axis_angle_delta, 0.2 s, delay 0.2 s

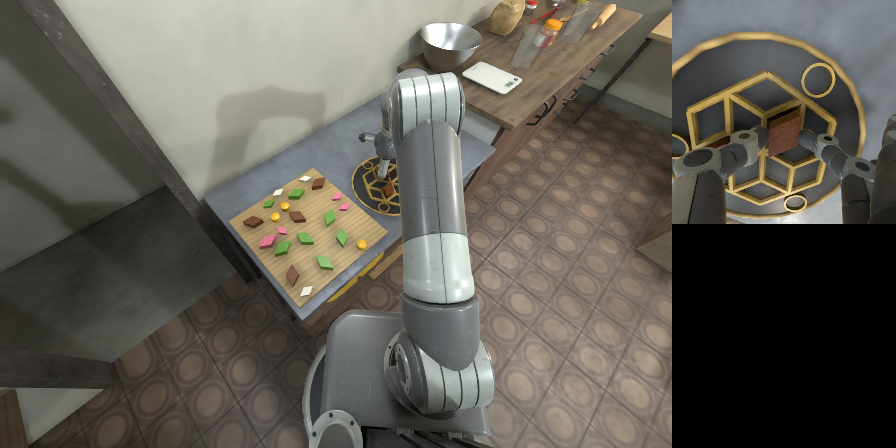R 733 33 45, 5 -1 -100, 98 -19 5, 32, tips 0 -29 176, 30 117 164, 0 26 178, -30 114 166. Camera 10 161 783, 53 4 -84, 7 -100 0

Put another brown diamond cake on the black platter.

position: -0.1 0.0 -1.0; rotation: 0.24 -0.97 -0.07 0.1; gripper: 1.7; thumb: 0.0 0.2 0.0; index: 0.0 0.2 -0.1; middle: 0.0 -0.4 -0.1; ring: 0.0 0.0 0.0
